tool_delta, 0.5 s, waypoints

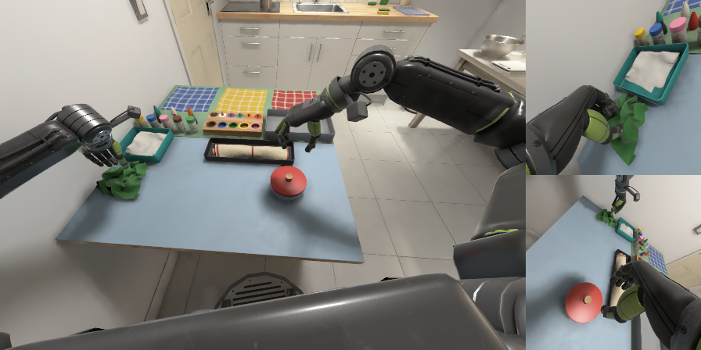R 91 328 353, 0 100 -1, -96 1 28, 48, tips 15 15 125, 21 78 125, 4 79 125, -12 78 122, -28 81 109. L -456 421 376, -4 100 -3, 82 2 -57, 24, tips 15 -27 124, 21 -67 125, 4 -67 125, -12 -67 122, -28 -69 109. Base. Camera 517, 0 79 61, 100 0 0

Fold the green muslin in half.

R500500500500500500501i500500500m500501500r500500500l500500500 L477515520497503461499t500499500i500499500m500500500r500500500l500500500 B500500500
